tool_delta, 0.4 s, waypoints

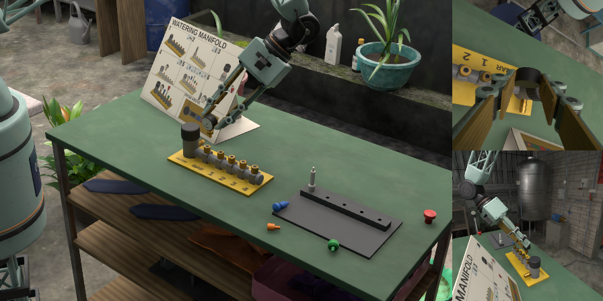R -24 819 1540, -66 74 -14, -69 -51 51, 40. Base. Camera 976, 0 52 86, 100 -1 0

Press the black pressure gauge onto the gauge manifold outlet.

R492497515497505501490 B500500500
